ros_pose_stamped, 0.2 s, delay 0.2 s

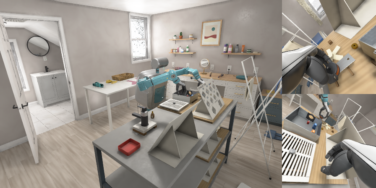R 551 -210 193, 0 0 -100, 40 92 0, 27, tips 15 26 125, 21 68 126, 5 68 126. L 531 324 94, 0 0 -100, -100 -2 0, 38, tips 15 -19 124, 21 -72 125, 4 -72 125. Base. Camera 1250 -1461 665, -66 68 -32, 73 69 -4
right_pose: {position: {x: 0.5505, y: -0.2098, z: 0.1927}, orientation: {x: -0.206, y: -0.979, z: 0.000, w: 0.001}}
right_gripper: {position: 0.0273}
right_thumb: {thumb_x: 0.0153, thumb_y: 0.0257, thumb_z: 0.1248}
right_index: {index_x: 0.0213, index_y: 0.0678, index_z: 0.1256}
right_middle: {middle_x: 0.0045, middle_y: 0.0683, middle_z: 0.1259}
left_pose: {position: {x: 0.5307, y: 0.3244, z: 0.0941}, orientation: {x: 0.716, y: -0.698, z: 0.001, w: 0.002}}
left_gripper: {position: 0.0382}
left_thumb: {thumb_x: 0.0148, thumb_y: -0.0189, thumb_z: 0.1243}
left_index: {index_x: 0.0213, index_y: -0.0719, index_z: 0.1253}
left_middle: {middle_x: 0.0036, middle_y: -0.0724, middle_z: 0.1253}
base: {forward: 0.0000, left: 0.0000, turn_left: 0.000}

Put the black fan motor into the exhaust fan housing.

right_pose: {position: {x: 0.5500, y: -0.2099, z: 0.1926}, orientation: {x: -0.206, y: -0.979, z: 0.000, w: 0.001}}
right_thumb: {thumb_x: 0.0152, thumb_y: 0.0258, thumb_z: 0.1248}
right_index: {index_x: 0.0213, index_y: 0.0670, index_z: 0.1256}
right_middle: {middle_x: 0.0045, middle_y: 0.0686, middle_z: 0.1258}
left_pose: {position: {x: 0.5212, y: 0.3002, z: 0.1268}, orientation: {x: 0.716, y: -0.698, z: 0.002, w: 0.002}}
left_gripper: {position: 0.0236}
left_thumb: {thumb_x: 0.0169, thumb_y: -0.0448, thumb_z: 0.1174}
left_index: {index_x: 0.0208, index_y: -0.0554, index_z: 0.1213}
left_middle: {middle_x: 0.0040, middle_y: -0.0626, middle_z: 0.1224}
